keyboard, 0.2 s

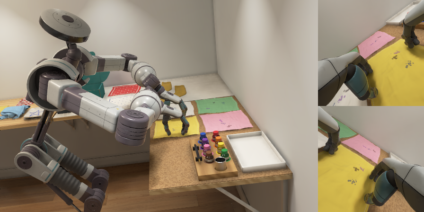R -2 732 1574, 1 100 1, 100 -1 -3, 54, tips 21 21 153, 30 95 155, 6 95 154. L 6 733 1780, 1 100 0, -100 1 3, 53, tips 22 -21 153, 30 -95 155, 6 -95 154. Base. Camera 759, -4 34 94, 99 13 0

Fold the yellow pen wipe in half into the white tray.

R> f2 L> f2
